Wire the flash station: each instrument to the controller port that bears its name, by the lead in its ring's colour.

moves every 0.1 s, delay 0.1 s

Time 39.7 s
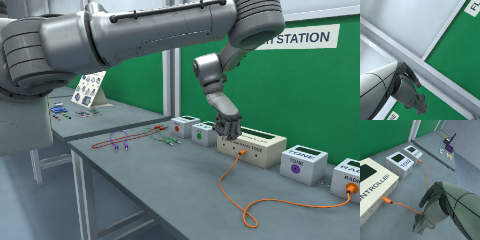C515 R536565442491598520561521424009t517533622i518569624m506547580r489543571e532482372 L445478570523569569435564458009t517467623i518431624m507453580r489457572e342504544

L532447479545505501500e515475501
L533455470547505505500e513473500
L532462463548505507500e511473499
L531473457548505510500e509472497
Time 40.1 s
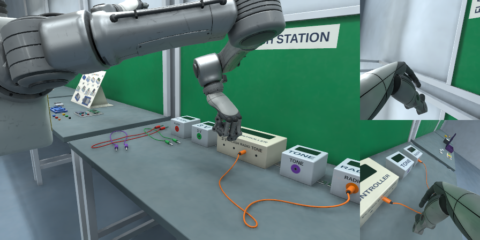C515 R536565442491598519561521424009t517533622i518569624m506547580r489543571e532482372 L458453563528517595434575506009t517467623i518431624m507453580r489457572e349492545

L530485454547505513500e507473496
L527497455546504514500e505473495
L524509458544503515500e503475495
L521518464542502516500e501478495
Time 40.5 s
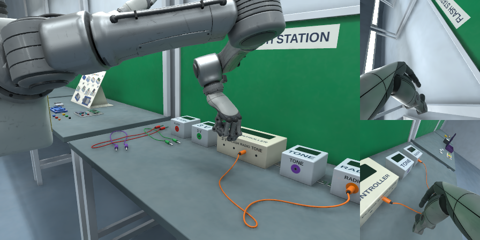C515 R536565442491598519561521424009t517533622i518569624m506547580r489543571e532482372 L471443544535459584425542551009t517467623i518431624m507453580r489457572e352480543

L517525472538501516500e500478494
L513528479534500516500e498480494
L509529485530500515500e497485495
L506527491525500512500e499486495
